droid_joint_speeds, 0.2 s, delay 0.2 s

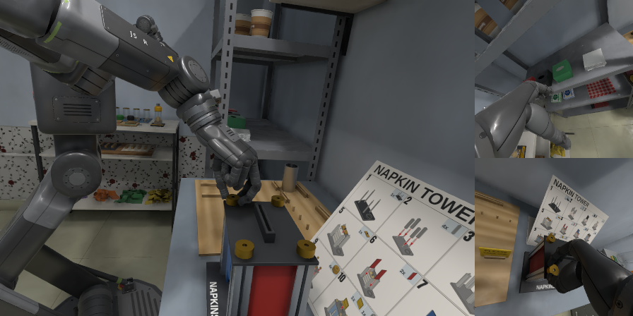R joints 56 119 -70 142 52 -64 88, 250 -475 189, 1 0 -100, 69 -72 0, 15, tips 13 32 123, 23 58 124, 8 66 126, -10 41 57, -22 41 51. L joints -5 89 48 116 92 -95 25, 339 427 400, 0 0 -100, -100 0 0, 96, tips 15 12 123, 21 -106 124, 4 -106 125, -13 -107 122, -28 -104 102. Torso joints 336. Base. Camera 38 -859 399, 46 83 -30, 88 -46 9

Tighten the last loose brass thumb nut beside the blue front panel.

[0.00, 0.00, 0.00, 0.00, -0.01, -0.01, 0.03, 1.00, -0.004, -0.005, 0.005, 0.000, 0.000, 0.000, -0.003, -0.003, -0.005, 0.000, 0.000, 0.000, 0.000, 0.000, 0.000, 0.00, -0.01, 0.00, 0.00, 0.00, -0.01, 0.00, 0.00, 0.000, 0.000, 0.000, 0.000, 0.000, 0.000, 0.000, 0.000, 0.000, 0.000, 0.000, 0.000, 0.000, 0.000, 0.000, 0.000, 0.000, 0.000, 0.00]
